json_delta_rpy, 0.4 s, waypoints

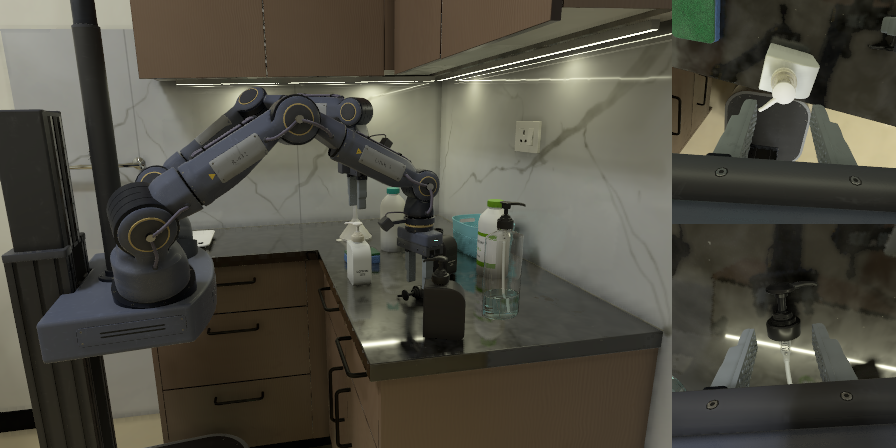R 633 -182 47, 0 0 -100, -19 98 0, 48. L 542 -15 208, 0 0 -100, 7 -100 0, 46. Base. Camera 182 -1076 411, 27 94 -22, 96 -28 -3

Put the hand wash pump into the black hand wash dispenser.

{"right": {"position": {"x": 0.6, "y": 0.2, "z": -29.1}}, "left": {"position": {"x": -0.1, "y": -0.1, "z": 0.1}}, "base": {"forward": 0.1, "left": 0.1, "turn_left": 0.0}}
